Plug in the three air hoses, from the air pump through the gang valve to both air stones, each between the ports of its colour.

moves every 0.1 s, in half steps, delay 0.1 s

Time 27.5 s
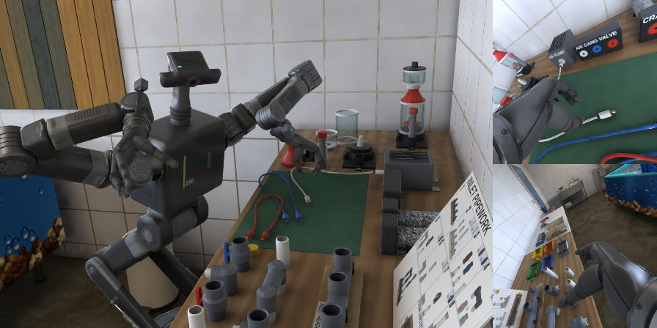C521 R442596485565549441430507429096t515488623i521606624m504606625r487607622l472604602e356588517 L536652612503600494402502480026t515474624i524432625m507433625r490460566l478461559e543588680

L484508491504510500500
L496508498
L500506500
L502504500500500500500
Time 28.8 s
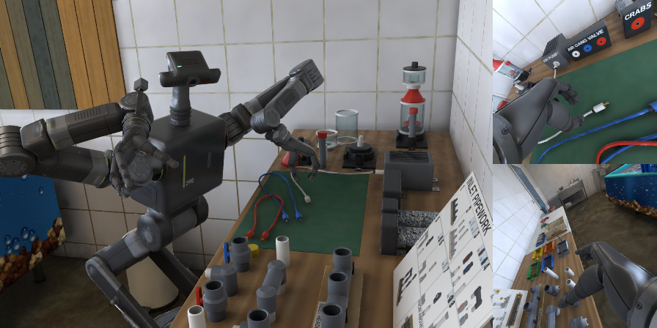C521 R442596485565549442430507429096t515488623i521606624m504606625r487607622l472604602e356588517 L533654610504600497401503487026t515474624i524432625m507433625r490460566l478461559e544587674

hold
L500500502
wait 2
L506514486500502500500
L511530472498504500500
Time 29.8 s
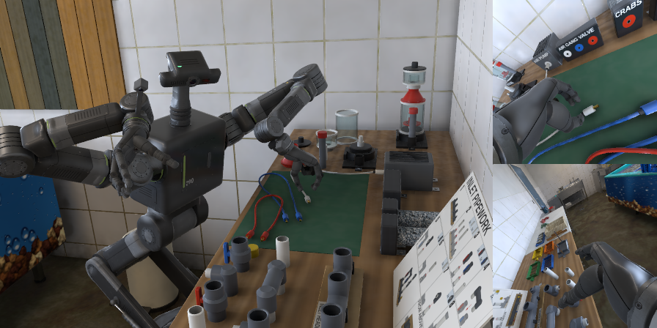C521 R443596485565549442430507429096t515488623i521606624m504606625r487607622l472604602e356588517 L535661604503600496401502489026t515474624i524432625m507433625r490460566l478461559e547590667

L498526504e502508486
L494518510t500498500i500502500m500502500
L496510508t500496500i500504500m500504500
L498506506m500504500
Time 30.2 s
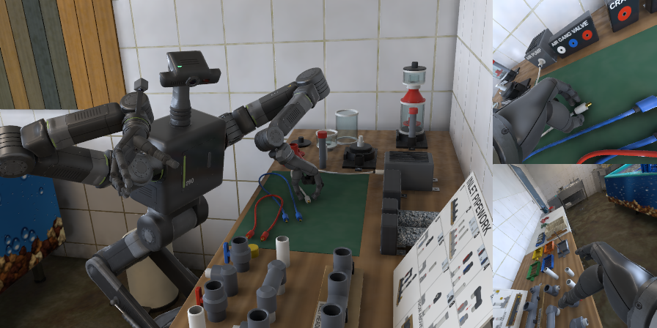C521 R442596485565549442430507429096t515488623i521606624m504606625r487607622l472604602e356588517 L534668603503600495401502490024t515473624i524433625m507434625r490460566l478461559e548593664

Lt500496500i500504500m500504500
Lt500496500i500504500m500504500
Li500504500m500504500
Lt500496500i500505500m500504500
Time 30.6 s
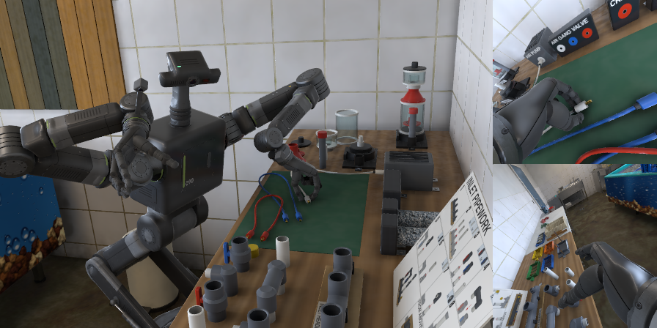C521 R442596485565549442430507429096t515488623i521606624m504606625r487607622l472604602e356588517 L534668604503600495401502490017t515470624i524438625m507438625r490460566l478461559e548593665

Lt500495500i500505500m500504500
Li500505500m500504500
Lt500499500i500499500m500505500
Lt500492498i499503499m499502499
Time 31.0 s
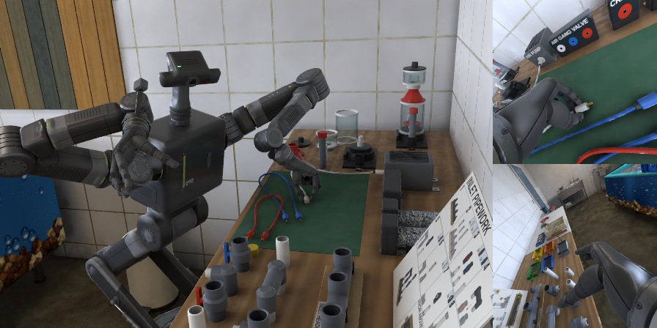C521 R442596485565549442430507429096t515488623i521606624m504606625r487607622l472604602e356588517 L534668604503600495401502490011t515469625i524442626m507442625r490460566l478461559e548593665

Lt501483494i498508497m499506497r500500498l501500498
Lt502473489i497513495m499509494r500500497
Lt503472489i497514495m499512494l501499497
Lr500500497
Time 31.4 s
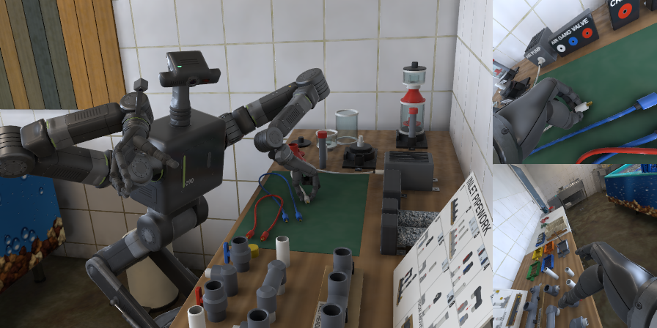C521 R442596485565549442430507429096t515488623i521606624m504606625r487607622l472604602e356588517 L534668604503600495401502490009t515466624i524442626m506443625r490460564l479461558e548593665

Lr500500497l501500498
L502490500l500500498
L502472500i498515494r500500497l500500498
L508458500498494500500
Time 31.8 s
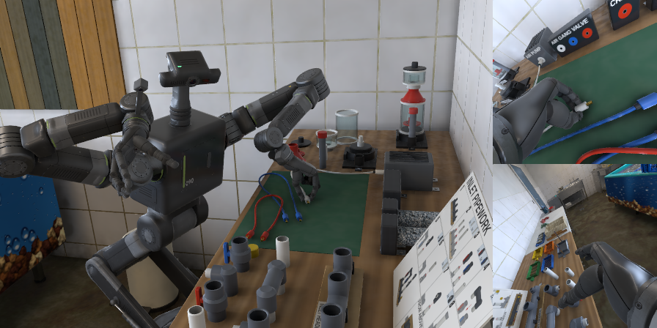C521 R442596485565549442430507429096t515488623i521606624m504606625r487607622l472604602e356588517 L534668604503600495401502490008t515466624i523441626m506444625r490460561l479460555e548593665

L514456506494486502500r500499497l500499498
L524464513490476506500
L532472515486470508500
L538476515486466510500r500499498l500499498
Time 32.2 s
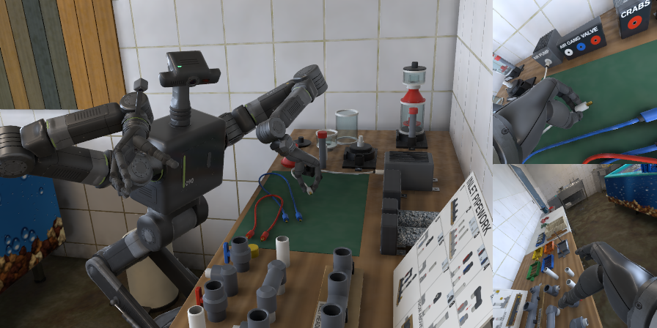C521 R442596485565549442430507429096t515488623i521606624m504606625r487607622l472604602e356588517 L538660605501600491402499479008t515466624i524442626m506443625r490459558l478459553e546591672

L540478513486466510500
L540482513486466512500
L538486513486466512500r500498499
L540488513486464514500e493506530
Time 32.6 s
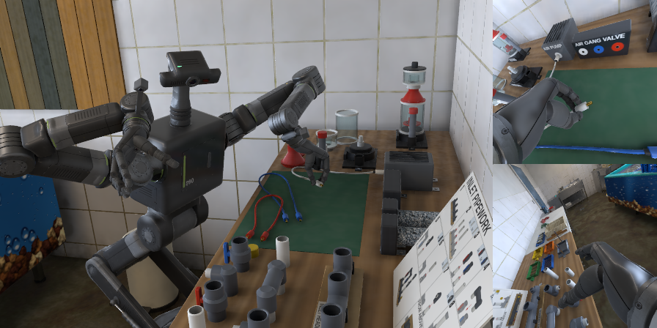C521 R443596485565549442430507429096t515488623i521606624m504606625r487607622l472604602e356588517 L544656606498598482409491460008t515466624i524442626m506443625r490458556l478458551e546593678

L540492513488466514500e495508528
L542494513488466514500
L542500515489466516500
L544502515489466516500
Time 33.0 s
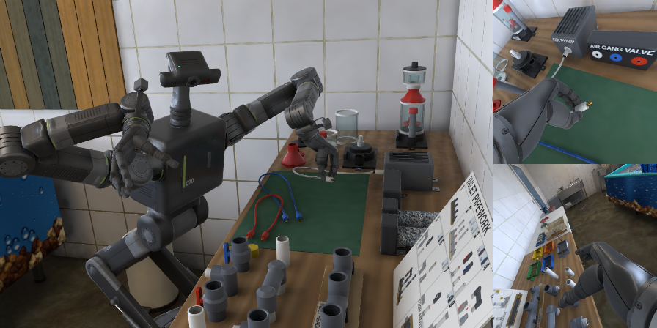C521 R443596485565549442430507429096t515488623i521606624m504606625r487607622l472604602e356588517 L553654609494595471425476439008t515466624i524442626m506443625r490457556l478458551e545596685

L544504515487468516500
L542506513487468518500
L542508511489468518500
L542508505489468520500
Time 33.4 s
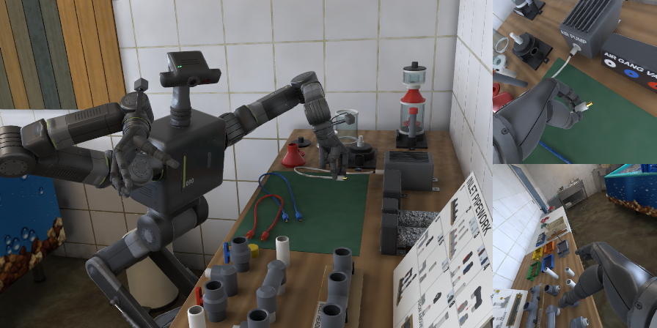C521 R443596485565549442430507429096t515488623i521606624m504606625r487607622l472604602e356588517 L561655611490592463441465427008t515466624i524442626m506443625r490457556l478458551e545600688

L538512501489470520500
L536514497489470520500
L536516493489470522500
L540514491491472522500
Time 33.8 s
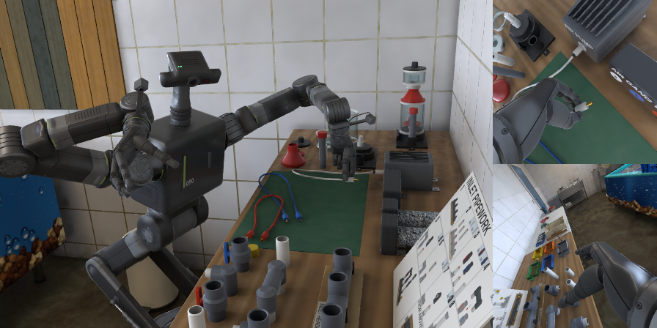C521 R443596485565549442430507429096t515488623i521606624m504606625r487607622l472604602e356588517 L568658611487588454463453420008t515466624i524442626m506443625r490457556l478458551e546603688

L542514491493476518500e509502478
L542512491496482512500
L542508489496490506500
L534504491
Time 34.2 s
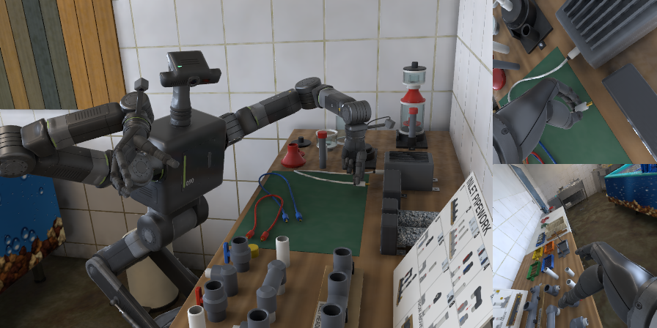C521 R443596485565549441430507429096t515488623i521606624m504606625r487607622l472604602e356588517 L577661609484583447484445418008t515466624i524442626m506443625r490457556l478458551e548604684

L518500495500500500500
hold
hold
hold
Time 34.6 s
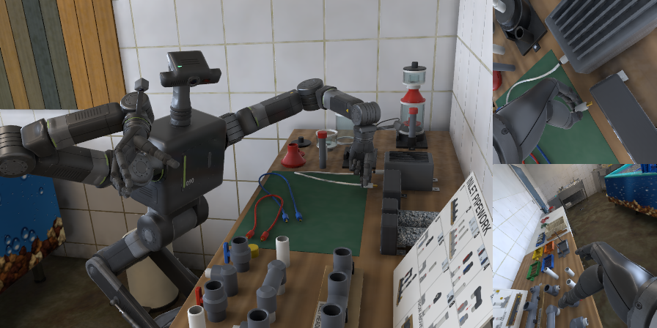C521 R443596485565549442430507429096t515488623i521606624m504606625r487607622l472604602e356588517 L581661607484583446486444418008t515466624i524442626m506443625r490457556l478458551e549604682

hold
hold
L504496498500498498500
L512494496498494498500
L518494495
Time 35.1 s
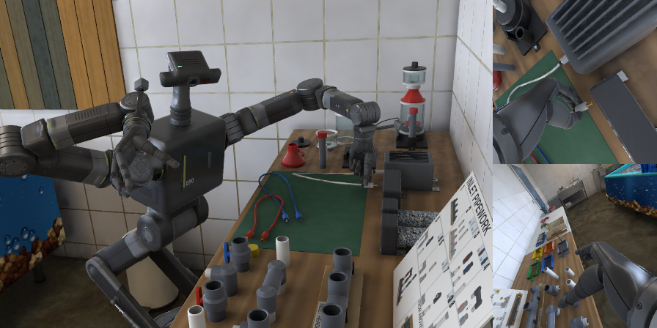C521 R443596485565549442430507429096t515488623i521606624m504606625r487607622l472604602e356588517 L582661607485583446486444418008t515466624i524442626m506443625r490457556l478458551e549604681

L520498495500498498500
L518498495
L516498497
L516498497
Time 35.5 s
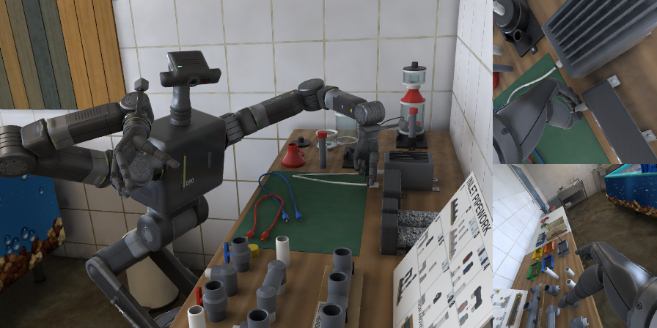C521 R443596485565549442430507429096t515488623i521606624m504606625r487607622l472604602e356588517 L586661606487583446486444418008t515466624i524442626m506443625r490457556l478458551e550604679

L518496497
L514496496
hold
hold
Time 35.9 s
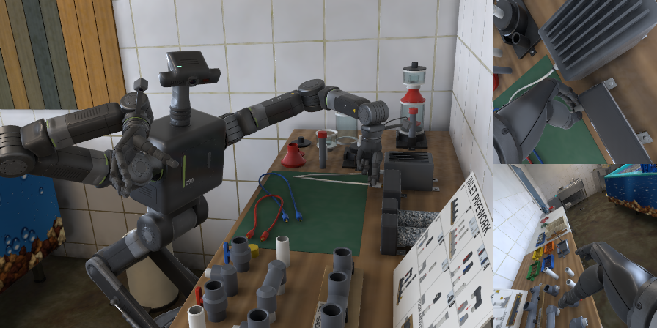C521 R442596486565549442430507429096t515488623i521606624m504606625r487607622l472604602e356588517 L588661606486583446487445418008t514466624i524442626m506443625r490457556l478458551e550604677

L504496500
L500498500t503480493i498510496m500508496r500501502l500501501
L494498502498500498500t502493498i499502499m500500499r500501503l501501503
L488500502498502496500t501502500i500497500m501495500r500503508l501503506
L482500503498504494500t500503500i500496499m500495500r500502505l501502507
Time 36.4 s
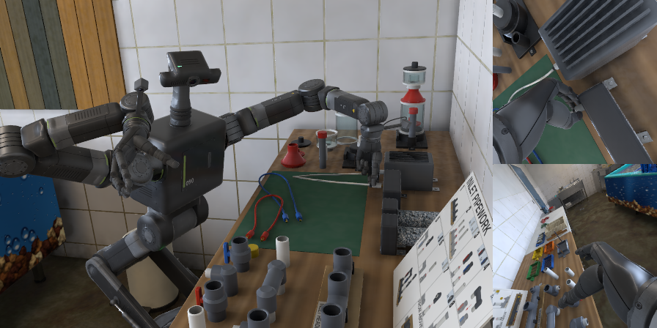C521 R443596485565549442430507429096t515488623i521606624m504606625r487607622l472604602e356588517 L587661606487583446486444418010t515466624i524440626m506442625r490458558l478459553e550604678

L478500505496506492500m500495500r500501503
L484498505m500498500r500500502
Ll500500502
Lr500500502l500500501
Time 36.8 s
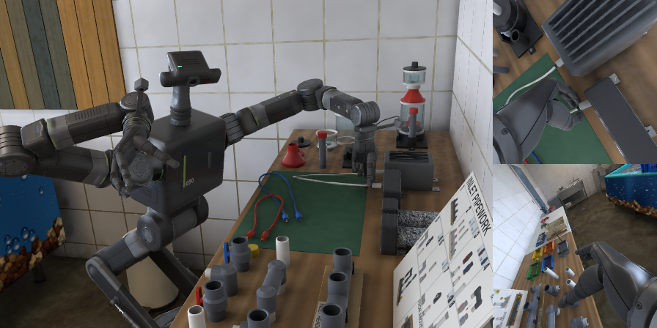C521 R443596485565549441430507429096t515488623i521606624m504606625r487607622l472604602e356588517 L584661606489582445481443420017t515469624i524437625m506437625r490460563l479461559e549605682

Lr500500502
hold
Lt500495500i500503500m500504500
L500502502
L502502504t500495500i500504500m500504500
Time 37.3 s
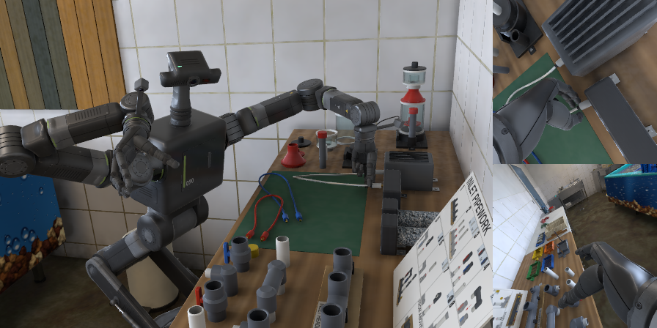C521 R443596485565549442430507429096t515488623i521606624m504606625r487607622l472604602e356588517 L584661606489582445481443420016t515468624i524437625m506438625r490460565l478461560e549605682

Lt500495500i500498500m500505500
L502498500t500495500
L502498500t501500500m500505500
Lt501501500m500506500
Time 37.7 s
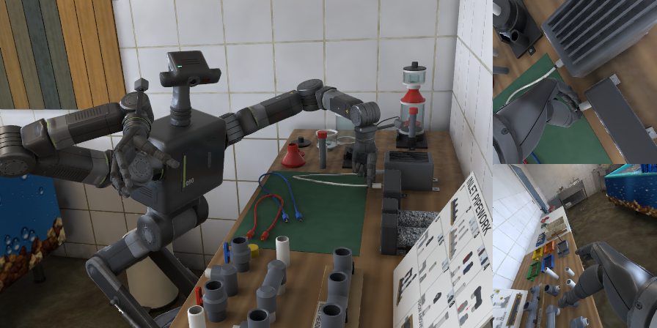C521 R443596485565549442430507429096t515488623i521606624m504606625r487607622l472604602e356588517 L585662607489582445481443420008t514463625i524437625m506443626r490460565l479461560e549605682

hold
Lm500507499
Lt500499499m500507499
Lt501492498i500501500m500504498
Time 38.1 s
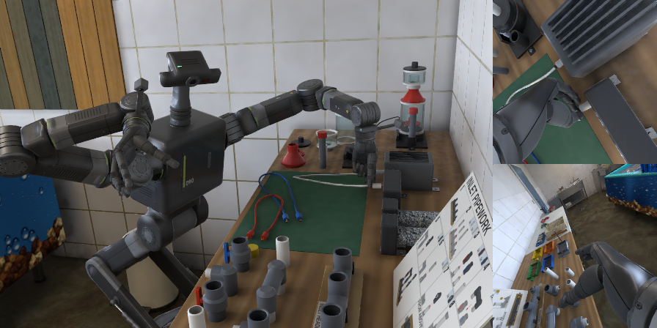C521 R443596485565549442430507429096t515488623i521606624m504606625r487607622l472604602e356588517 L585662607489583445481444420009t515466625i524436625m507446627r490460565l479461560e549605682

Lt502480493i499507498m499508495r500500498l500500498
Lt503469488i498512496m498513492r500500497l501500497
Lt504468486i498513496m498515491
Li499509497r500500497l501499497
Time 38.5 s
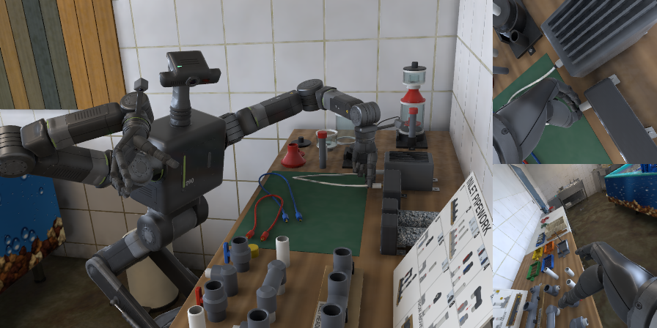C521 R443596485565549442430507429096t515488623i521606624m504606625r487607622l472604602e356588517 L585662606489582445481443420004t515464625i523441624m507447626r490460564l479461558e549605682

Lt504469486i499509497m497516491r500500497
Ll500500498
Lm499517491r500500497l500500498
Li498510496l500500498
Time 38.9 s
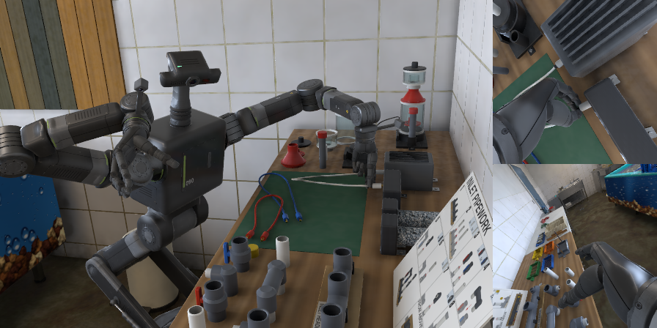C521 R443596485565549442430507429096t515488623i521606624m504606625r487607622l472604602e356588517 L584662607489583445481444420003t515462625i523442624m508447626r491460560l479460555e549605682

Lm497518490r499499497l500499498
Lt504473488i499508497m500516491l500499498
Lt504472488
Lt504469485i499510496m499517490r500499499l500499498
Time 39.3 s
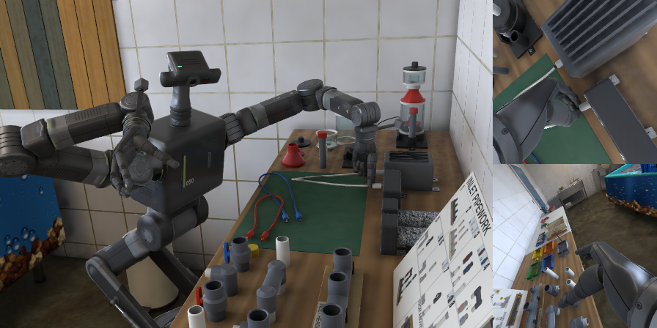C521 R443596485565549442430507429096t515488623i521606624m504606625r487607622l472604602e356588517 L585662607489582445481443420003t514463625i522442624m506447626r490459558l478460553e549605682

hold
L500498500r500499499
L504498500r500499499
L508496500m499518490
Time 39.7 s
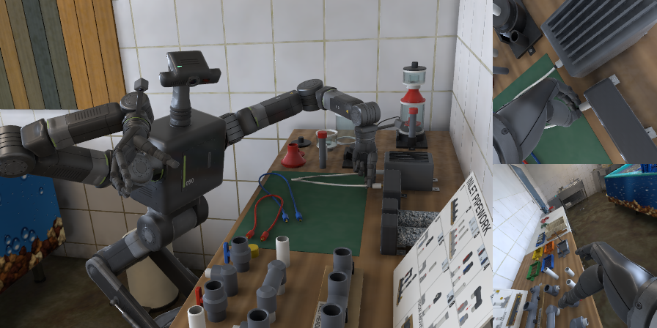C521 R443596485565549442430507429096t515488623i521606624m504606625r487607622l472604602e356588517 L585662607489583445481444420003t514462624i523442624m506447626r490458556l478459551e549605682

L512496498r500499500
L516496497
L520498495
L524498495
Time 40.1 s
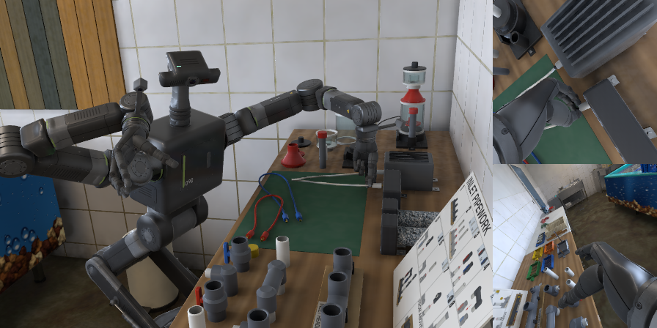C521 R442596486565549441430507429096t515488623i521606624m504606625r487607622l472604602e356588517 L585661606488583445481444420003t514462624i523442624m506447627r490457556l478459551e549605681

L526498495
L526500495500498498500
L524500495
L524500497t504474489i499507498m499515492
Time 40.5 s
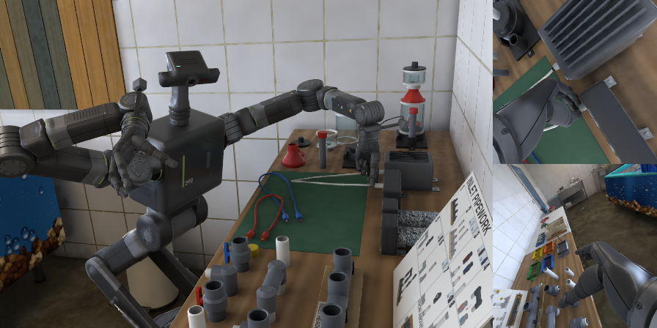C521 R442596486565548441430507429096t515488623i521606624m504606625r487607622l472604602e356588517 L587661606488583445481444419002t514462624i523442624m506447627r490457556l478459551e550605679

L524500497t503480493i500505499m500512494l500500501
Lt502485495i500502499m499510495r500501502l501500502
Lt502487496i500501500m498509496r500501503l501501503
Lt503484495i500501499
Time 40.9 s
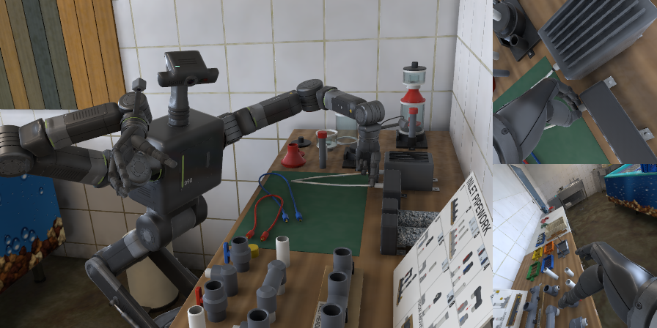C521 R442596486565548441430507429096t515488623i521606624m504606625r487607622l472604602e356588517 L587661606487583446481444419004t513464625i523442624m507447627r490457557l478459551e550605679

Li500502499m500510495
Lt506482494i500503499m500511495r500500501l500500501
L512500496t506481493
L504500498t506479493i499503499m499512494
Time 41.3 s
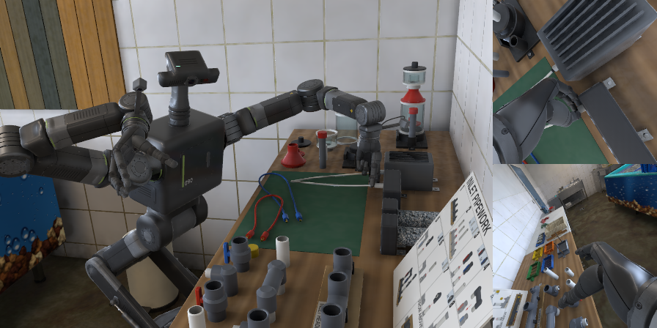C521 R442596486565548441430507429096t515488623i521606624m504606625r487607622l472604602e356588517 L588661606488583446481444419004t510464625i523443624m507447627r490458560l479459554e550605679

L496502500
L490502502t506477492i499504499m498513494r500500499
Lt505483494i500501500m498508495r500501500
Lt504496498i500496501m498498498r500500502l501501502
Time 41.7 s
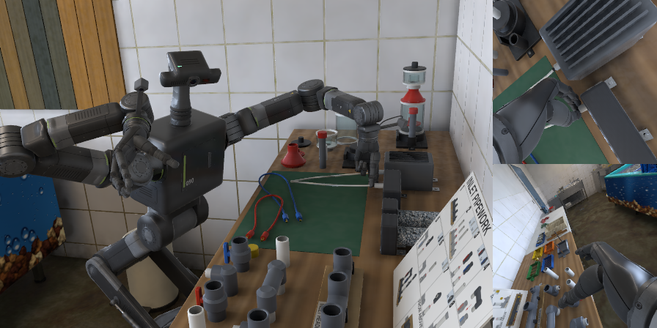C521 R443596485565549441430507429096t515488623i521606624m504606625r487607622l472604602e356588517 L587661606489583445481444419004t512464625i523443624m509447627r490458560l478459554e550605681

L498500500t503508499i501491501m499489498r499499504l500501504
Lt503511500i501491502m498486499r499499504l500500503
L498490510t502512500i501493501m499487500r500500502l500500503e496490504
L493476518t501506500m499494500r500500502
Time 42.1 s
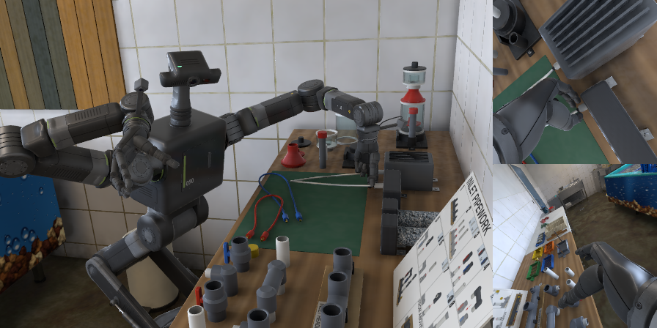C521 R443596485565549442430507429096t515488623i521606624m504606625r487607622l472604602e356588517 L586661607489583445481444419024t515473624i524433626m506433625r490458564l478460558e549605681

L483464525t500501500i500499500m500499500r500501501
L471458527r500501501
L451454520500504496500r500501501l500501501
L432454510502510492500
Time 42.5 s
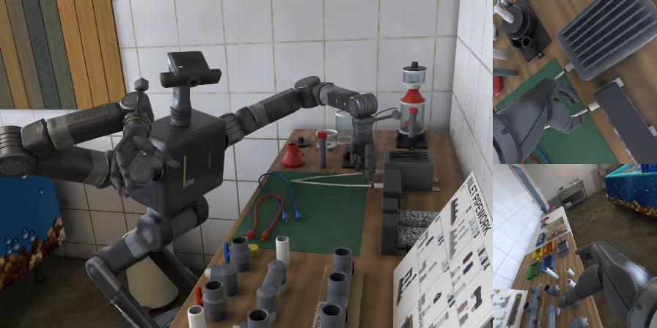C521 R443596485565549441430507429096t515488623i521606624m504606625r487607622l472604602e356589517 L581653611490583445480444420026t515474624i524432626m506432625r490459565l478461559e546602687

L426464494505518484500r500501501
L429478482507524478500l501500500
L437490472509528476500
L439494470509530474500e499476484
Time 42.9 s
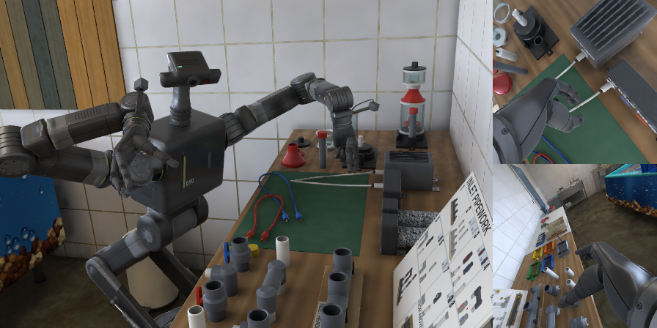C521 R443596485565549441430507429096t515488623i521606624m504606625r487607622l472604602e356588517 L569649610493586449465450421026t515474624i524432626m506432625r490460566l479461560e545600690

L443496470507530476500e499476480
L441496470509530476500e499470474
L443496470509530476500
L443496470509530476500
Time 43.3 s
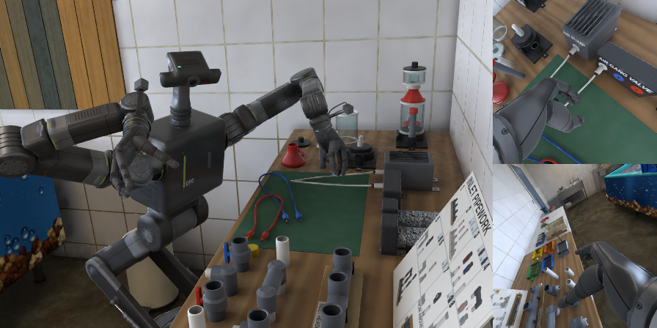C521 R443596485565549441430507429096t515488623i521606624m504606625r487607622l472604602e356588517 L557648604498589455441463428026t515474624i524432626m506432625r490460566l479461560e545596685

L443498470511532478500
L443500470511532478500
L445502470511532480500
L445504472511530480500
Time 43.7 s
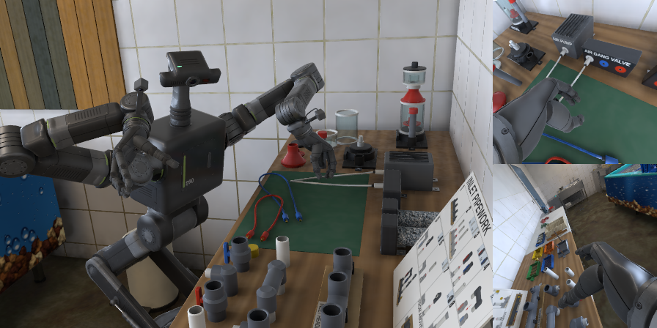C521 R443596485565549441430507429096t515488623i521606624m504606625r487607622l472604602e356588517 L546648598503592461422478441026t515474624i524432626m506432625r490460566l479461560e545590677

L445506472513532480500
L445508474513532480500e490470436
L445512474513532482500e488470434
L447514472513532482500
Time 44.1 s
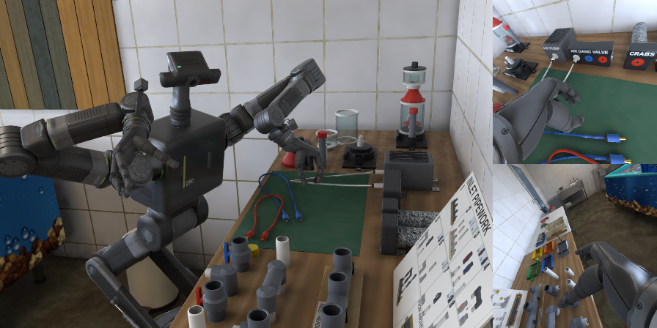C521 R443596485565549442430507429096t515488623i521606624m504606625r487607622l472604602e356588517 L535650592509594468409494458026t515474624i524432626m506432625r490460566l479461560e544585665

L449514472513532482500
L451516474513530484500
L459512481510526486500
L468510485508520490500
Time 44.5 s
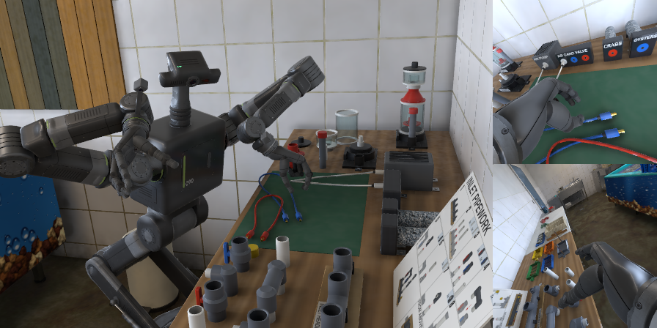C521 R442596485565549441430507429096t515488623i521606624m504606625r487607622l472604602e356588517 L525653587514596474403508479026t515474624i524432626m506432625r490460566l479461560e541580650

L482508491506512494500
L494508496
L500506500
hold
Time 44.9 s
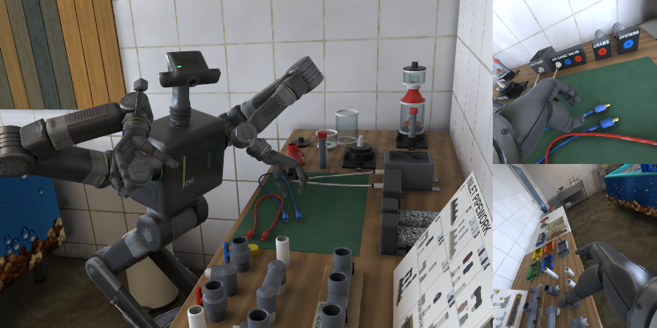C521 R442596485565549442430507429096t515488623i521606624m504606625r487607622l472604602e356588517 L522655585516596477402513487026t515474624i524432626m506432625r490460566l479461560e539580643

hold
hold
L506510488506500504500
L511522472514500510500
L515534458522502515500
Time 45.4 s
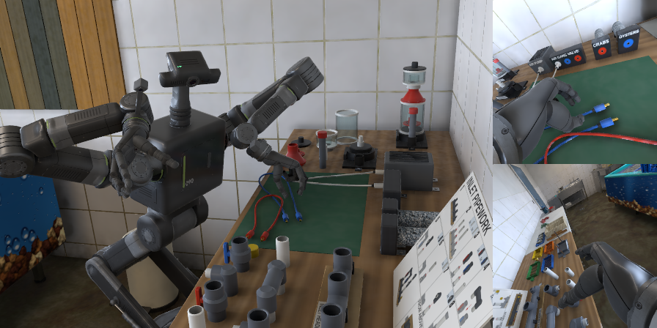C521 R442596485565549442430507429096t515488623i521606624m504606625r487607622l472604602e356588517 L522656584515596478402512487026t515474624i524432626m506432625r490460566l479461560e539580642

L515536454523502517500
L513536464520500513500
L509534478512500508500
L504530492e501516480
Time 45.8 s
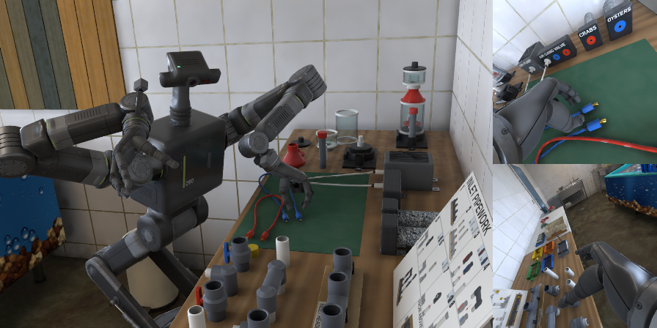C521 R442596485565549442430507429096t515488623i521606624m504606625r487607622l472604602e356588517 L525663576505600493401504488026t515474624i524432626m506432625r490460566l479461560e541586634

L502526498t500497500i500504500m500503500e500512486
L500516502500500500500t500495500i500506500m500505500e498506490
L500506502t500495500i500506500m500505500
Lt500495500i500506500m500505500
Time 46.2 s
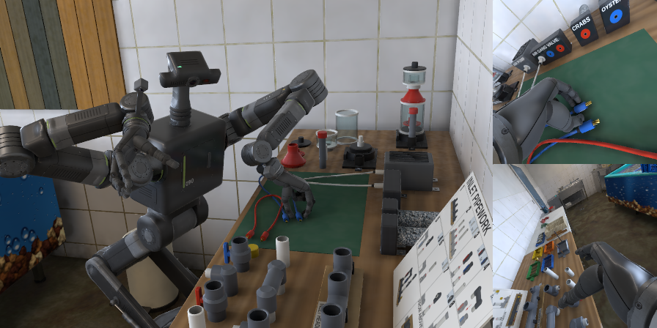C521 R442596485565549442430507429096t515488623i521606624m504606625r487607622l472604602e356588517 L525668575503600495401502488022t515472624i524435626m506435625r490460566l479461560e541588632

L502504502t500495500i500506500m500505500
Lt500494500m500505500
Lt500493499i499500499m500505500
Lt500492499m500505500
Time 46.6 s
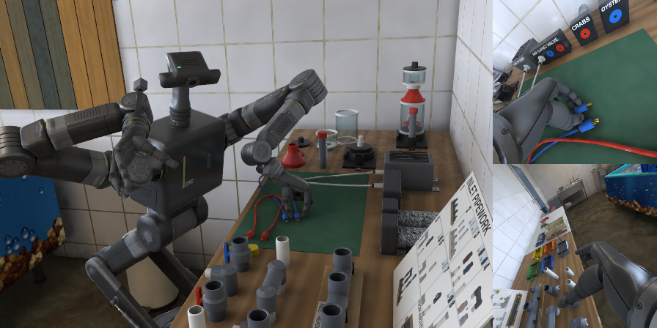C521 R442596485565549442430507429096t515488623i521606624m504606625r487607622l472604602e356588517 L525668575503600495401502489014t515471625i524442626m506441625r490460566l479461560e541588632

Lt500497499m500503500
Lt501487497i499507499m500504498r500500499l500500499
Lt502477492i499512497m499508495r500500497l500500497
Lt503469488i498514495m499511493l501500497
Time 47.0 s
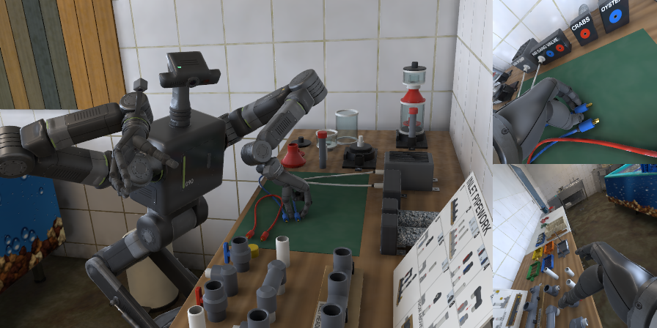C521 R442596485565549442430507429096t515488623i521606624m504606625r487607622l472604602e356588517 L525668575503600495401502489013t515470625i523441625m506443626r490460566l479461560e541588632

Lm499510494r500500497
Li497512495m499510495r500500497l501499497
hold
Lr500500497
